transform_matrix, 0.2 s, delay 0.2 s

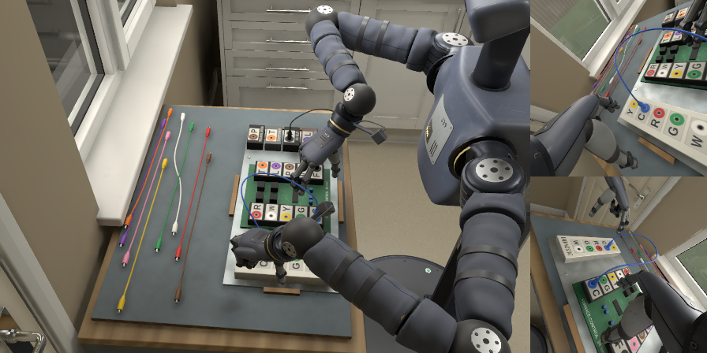R 377 37 106, 0 0 -100, 83 56 0, 90, tips 15 -5 124, 24 99 126, 6 101 126, -10 40 66, -21 39 60. L 494 291 106, 0 0 -100, -81 58 0, 93, tips 16 7 124, 24 -100 125, 6 -101 125, -10 -41 66, -22 -39 59. Base. Camera 445 889 977, 5 -70 -71, -100 -8 1
right matrix: -0.564 0.826 -0.003 0.377 0.826 0.564 0.004 0.037 0.005 0.000 -1.000 0.106; gripper: 0.090; thumb: 0.015 -0.005 0.124; index: 0.024 0.099 0.126; middle: 0.006 0.101 0.126; ring: -0.010 0.040 0.066; little: -0.021 0.039 0.060
left matrix: -0.582 -0.813 0.000 0.494 -0.813 0.582 -0.005 0.291 0.004 -0.003 -1.000 0.106; gripper: 0.093; thumb: 0.016 0.007 0.124; index: 0.024 -0.100 0.125; middle: 0.006 -0.101 0.125; ring: -0.010 -0.041 0.066; little: -0.022 -0.039 0.059
base: 0.000 0.000 0.000

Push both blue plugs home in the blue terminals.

right gripper: 0.052; thumb: 0.015 0.017 0.125; index: 0.024 0.080 0.126; middle: 0.006 0.083 0.126
left matrix: -0.582 -0.813 0.000 0.494 -0.813 0.582 -0.004 0.291 0.004 -0.003 -1.000 0.106; gripper: 0.054; thumb: 0.015 -0.015 0.124; index: 0.024 -0.082 0.126; middle: 0.006 -0.081 0.125; ring: -0.010 -0.041 0.065; little: -0.021 -0.039 0.059
